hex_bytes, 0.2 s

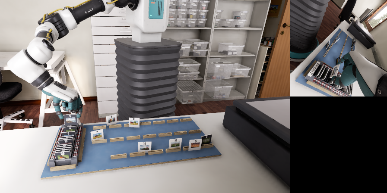R -266 345 618, 1 100 0, 98 -1 20, 27, tips 15 17 124, 15 75 126, 7 43 69, -10 41 61, -21 40 55. Base. Camera 460, 1 39 92, 100 -2 0

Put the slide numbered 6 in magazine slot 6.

7D178781E800800800E00800800800800800800800800800800800800800800800800800800
